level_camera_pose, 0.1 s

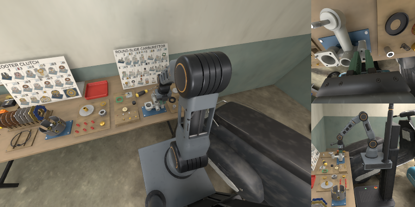R 46 575 445, -1 100 -1, 96 1 26, 14. Base. Head -17 54. Camera 650, 0 80 59, 100 0 0
R511644361499600499596501526014 B500500500 E500500

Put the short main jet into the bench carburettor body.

R511644361499600499596501526016
